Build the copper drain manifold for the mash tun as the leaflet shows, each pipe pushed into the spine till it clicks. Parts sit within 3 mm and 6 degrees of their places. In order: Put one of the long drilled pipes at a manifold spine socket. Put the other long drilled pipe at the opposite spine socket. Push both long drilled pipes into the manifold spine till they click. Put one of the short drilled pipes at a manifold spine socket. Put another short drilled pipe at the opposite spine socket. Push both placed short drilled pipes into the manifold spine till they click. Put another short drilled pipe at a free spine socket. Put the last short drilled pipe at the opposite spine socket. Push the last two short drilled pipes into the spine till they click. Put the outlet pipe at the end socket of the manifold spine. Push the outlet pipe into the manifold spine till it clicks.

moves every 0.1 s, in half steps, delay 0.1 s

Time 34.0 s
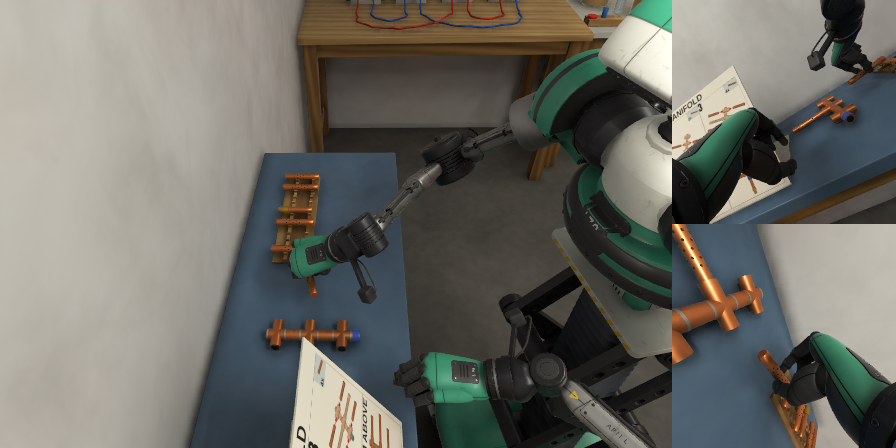C544 R480697414494587550401500489004t515532624i516558626m506545563r490543556l478542551e554662463 L524692351446583513584554496013t515473624i515433625m506456574r490460566l479461560e622657276

R507530477502530501500
R503522489502516501500
R501512496500508500500
R502506499500502500500
hold
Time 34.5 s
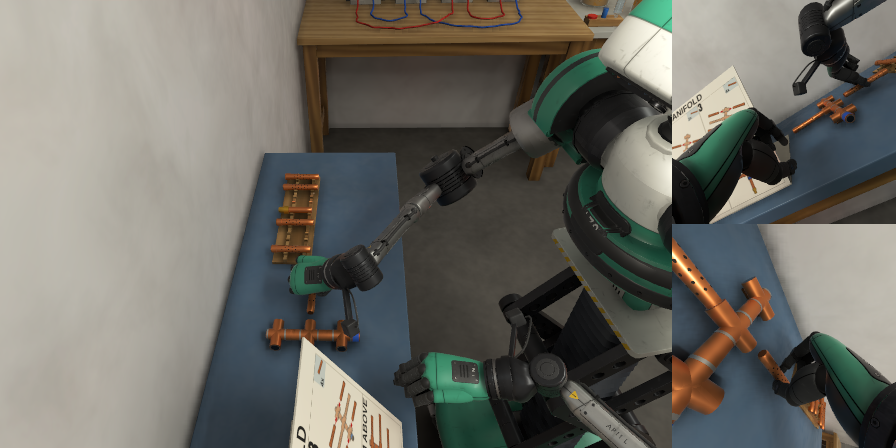C544 R481702411502586551400500505004t515532624i516558626m506545563r490543556l478542551e554663455 L524692351446583513584554496013t515473624i515433625m506456574r490460566l479461560e622657276

hold
R499498502
Re495494503
hold
hold
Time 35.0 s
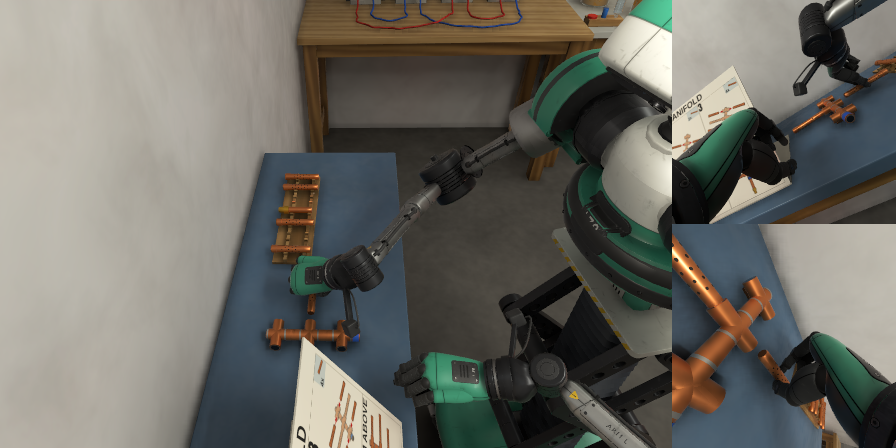C544 R481702411502586551400500504004t515532624i516558626m506545563r490543556l478542551e553663455 L524692351446583513584554496013t515473624i515433625m506456574r490460566l479461560e622657276

R501502496
R500504494
R501508490
R500510487
R499510489
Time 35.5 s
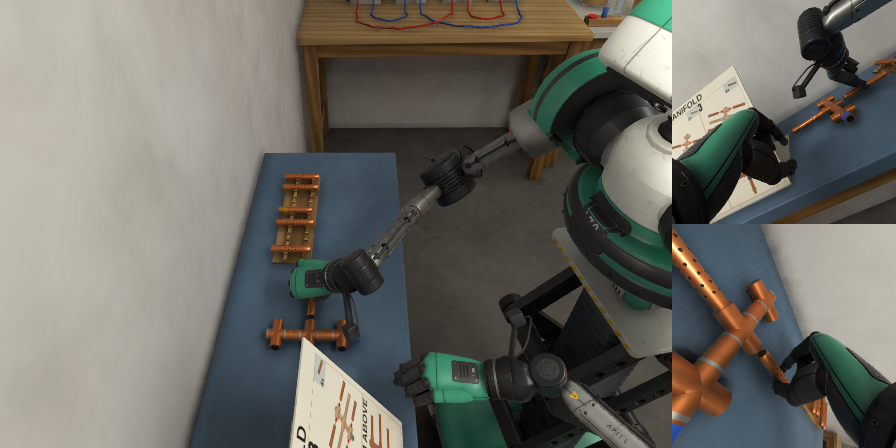C544 R481704409502586551400500504004t515532624i516558626m506545563r490543556l478542551e553663454 L524692351446583513584554496013t515473624i515433625m506456574r490460566l479461560e622657276

R500506494t503516495
hold
hold
hold
hold
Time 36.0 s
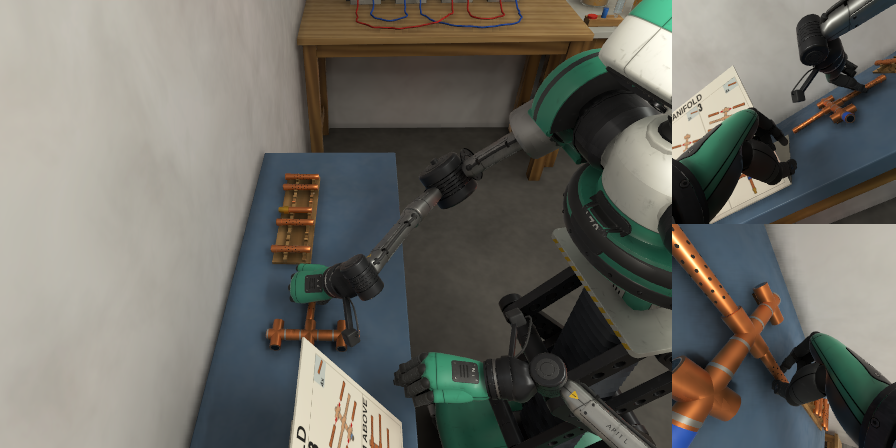C544 R481704408502586551400500504004t516532624i516558626m506545563r490543556l478542551e553663453 L524692351446583513584554496013t515473624i515433625m506456574r490460566l479461560e622657276

R502498499
R502498494
R501498490
R500498485
R501500484
R500500487t501515495
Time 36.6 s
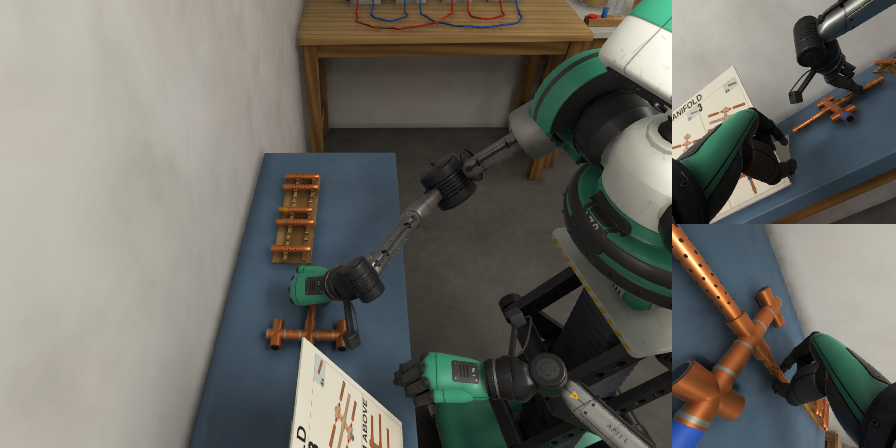C544 R481704406502586551400500504004t516532624i516558626m506545563r490543556l478542551e553663450 L524692351446583513584554496013t515473624i515433625m506456574r490460566l479461560e622657276

R499498489
hold
hold
hold
Rt500508498i501492498 L490498505497496495500
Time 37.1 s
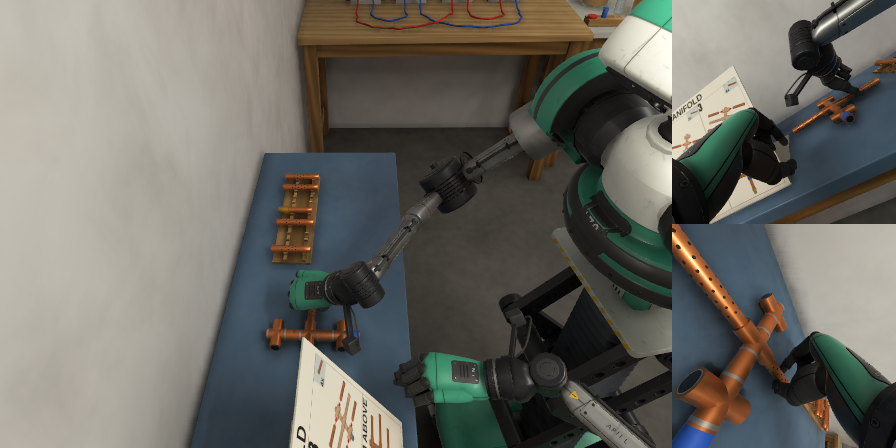C544 R481704404502586551400500504004t516532624i516558626m506545563r490543556l478542551e553663449 L524692351446583513584554496013t515473624i515433625m506456574r490460566l479461560e622657276

R500498500t499500500i500499500 L480498511491492489500
R500496500t500499500i500501500 L463500520483486480500
R499494502t500498500i500501500 L444500527477482472500
R501490504498500499500t501498500i500502500 L428502533474478463500e376550592
R502486507496500501500t500497500i499503500 L417504532470476460500e361532609
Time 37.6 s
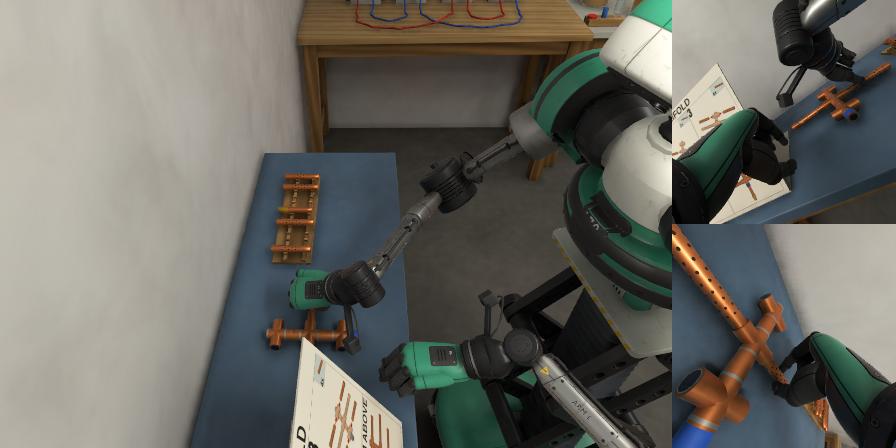C544 R481703404502586551400500504007t515530624i516559626m506545563r490543556l478542551e552663450 L515692355460592496592540500013t515473624i515433625m506456574r490460566l479461560e603668290

R505482518487498500500t500496500i499507499m500499504r500498504l500500502 L412508524470478462500e372508608
R509480532477496501500t500498500l500499503 L412512507472480467500e393488593
R516482551461494503500t500499500m500499508r500498507l501498506 L416516487480484475500
R521490563451492504500l501498505 L423522473488490484500
R521494569446490505500m500501504r500500502l500500503 L434522462
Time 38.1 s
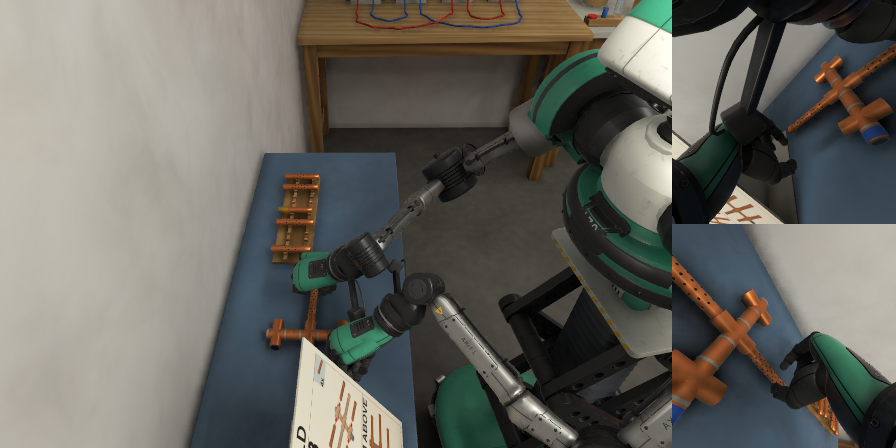C544 R483699412498595530400498501013t515527624i515567625m506543569r490541562l479540556e560665469 L493696356492595469599512512013t515473624i515433625m506456574r490460566l479461560e577666312

R520496566444490506500m500500502r500500502l500500502 L449522462
R515500555446490505500m500500502r500500502l500500502 L469518470
R511502541455492505500m500500502e562476579 L484512483
R507504525467494505500m500500502r500500502 L493506489
R503504511479498502500
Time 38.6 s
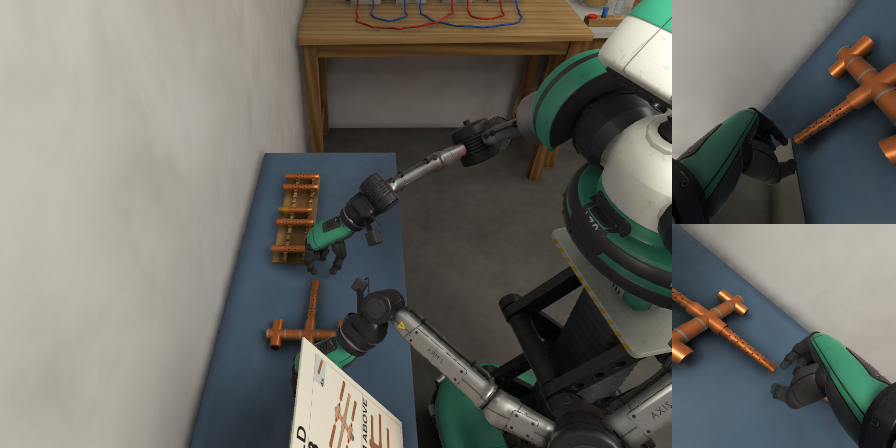C544 R487699424492599486401491494014t515527624i515567625m507543573r490541565l478539559e578661492 L483700350494595468599510512013t515473624i515433625m506456574r490460566l479461560e575664312

R501504502487498500500
hold
R500500500500500500500
hold
hold
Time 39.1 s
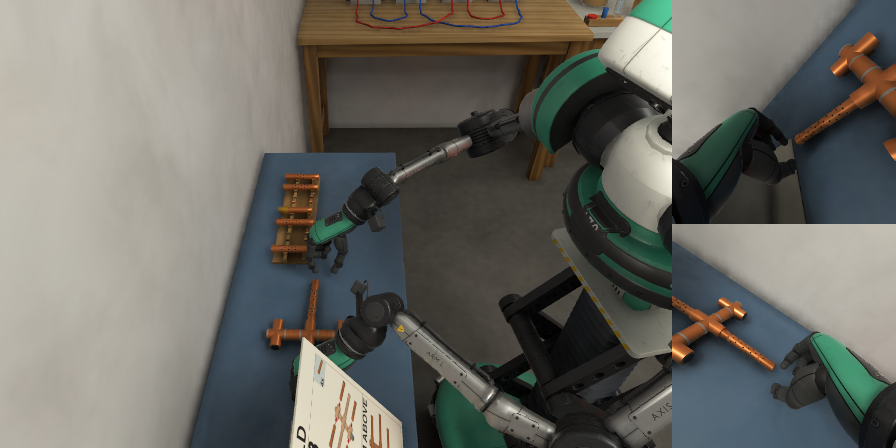C544 R487699425491597479401490494013t515527624i515567625m507543574r490540566l478539559e579661493 L483700349494595468599511512013t515473624i515433625m506456574r490460566l479461560e576664312

R500502500 L499502498
R500504500 L497504497
R500508500498500499500 L495508494
R498512499 L495512494499500498500
R498516501498498501500 L497516495
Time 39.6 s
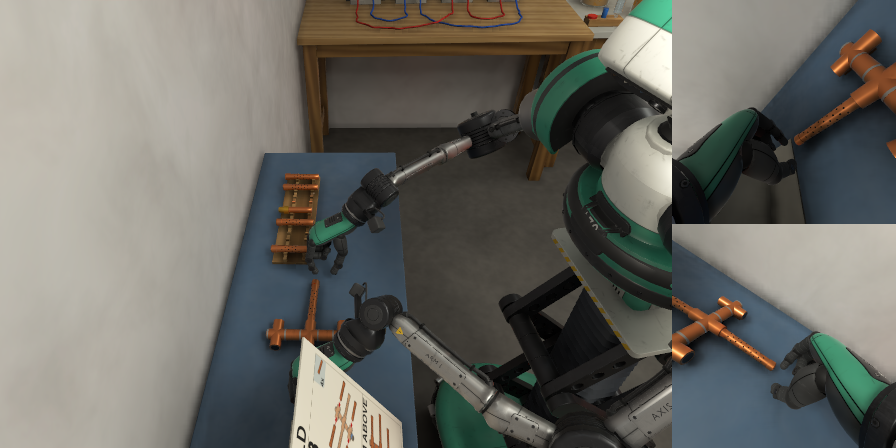C544 R487701425491597478401490494013t515527624i515567625m507543574r490540566l478539559e580662493 L482702348494594468599510512013t515473624i515433625m506456574r490460566l479461560e576664312

R500518500 L498518499
R501516498 L501516502
R501512496 L501512504
R500506492 L501506511
R500500487 L502502515
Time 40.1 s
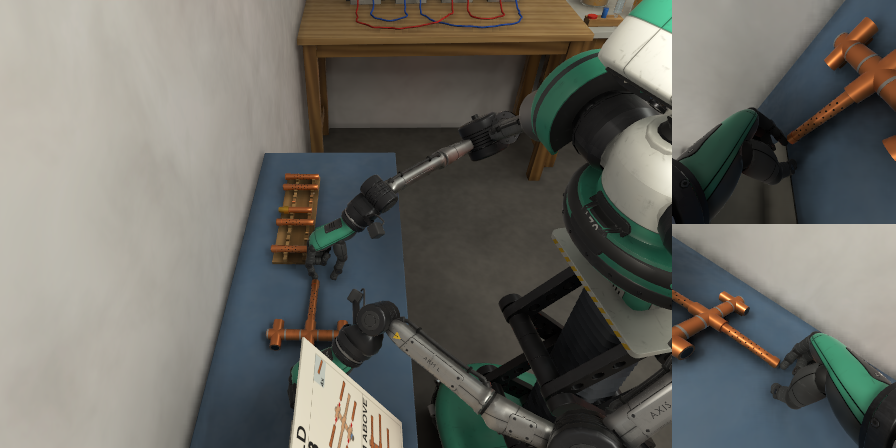C544 R486704424491597477401489493013t515527624i515567625m507543574r490540566l478539559e580663492 L482706349495594467599510512013t515473624i515433625m506456574r490460566l479461560e576665313

R499498483 L501498519
R499498481 L502498521
R501498477 L503498526i501502500
R502496473 L502498530502502501500i501505499
R502496473 L502498530i502508499
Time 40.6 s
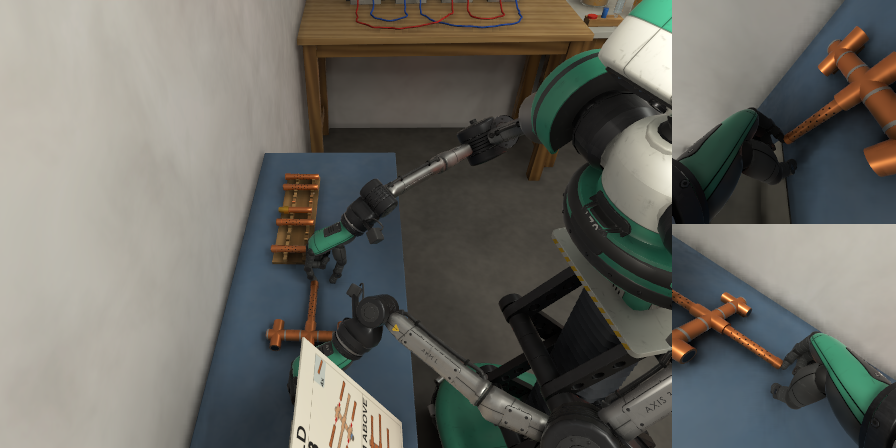C544 R486704422491597479401489495013t515527624i515566625m507543574r490540566l478539559e579664489 L482705352495594466598510515017t515473624i514426626m506456574r490460566l479461560e575665316

R504498474i501500501 L502498530i502510498
R504498474 Li503513498
Li503515498
Li503517497
Ri501501500 Li504519496
R504498478t500498500i501504500 L503500526t500504500i504516496
R503498490498496499500t500494500i501509500 L500500513502504501500t500510500i504510497
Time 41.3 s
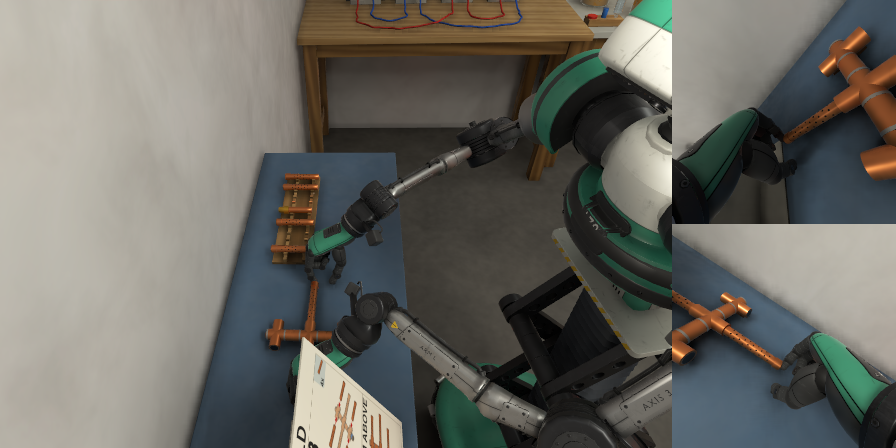C544 R486704422490597479401489496013t515526624i515566625m507543574r490540566l478539559e579665489 L482706352496594466598511516018t515474624i514426626m506456574r490460566l479461560e575665317

R501500502500498500500i501510500 L501498498500502500500t500510500i504508497e498494491
R502500509i502509500 L501498490501504498500i503505498
R503498511498496499500 L500498487502506499500i502502499
R503494509496496499500t499498500 L500494487502506501500i501498500
R501486511i500501501 L502486488502506501500i500496501
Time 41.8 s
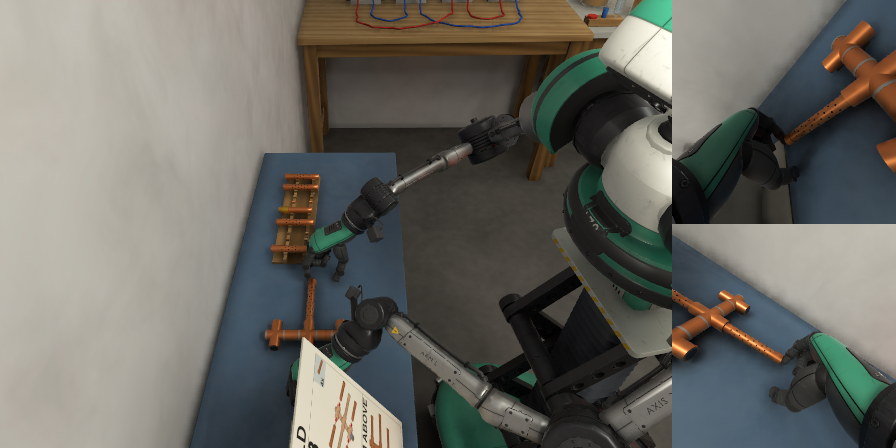C544 R486704424491597478401490495025t515521624i516577625m507543574r490540566l478539559e580663491 L482705349495594467598510514024t515483624i517432623m506456574r490460566l479461560e575665314

R500474515498504501500t500499500i499497500 L502474492i498493502
R498462520498514501500i499496500 L508464502i498493502
R495452536498526501500i499496500 L521458515
R491448552496538499500 L536458527500502500500
R487454571494548498500 L556466538503504505500
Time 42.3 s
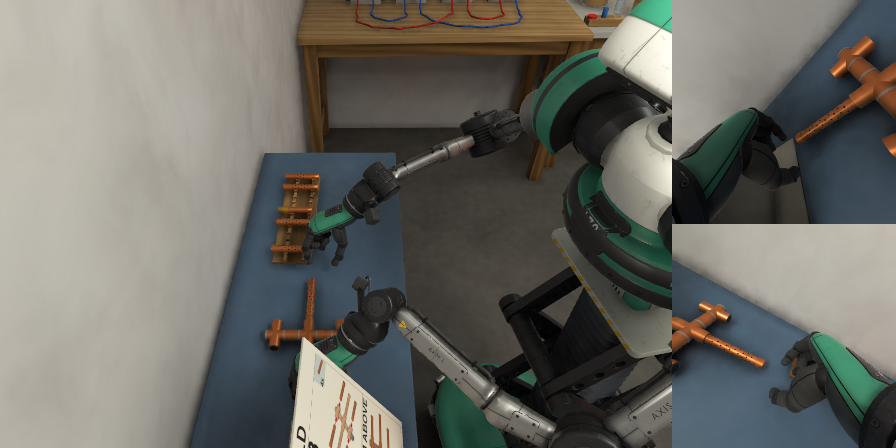C544 R485694432486596477401489512024t515520624i515574626m507543574r490540566l478539559e581661494 L486696351494594468599510512029t515484624i515424626m506456574r490460566l479461560e576664311

R484464589494556500500 L574474539508508509500
R482478601494558500500e512494510 L588480526514512517500e559522451
R480488609496558501500e508494509 L595484510521516527500e585518425
R479496613496556501500 L599492490529520536500e618506400
R478498615496556501500 L597498475532522541500e639484385
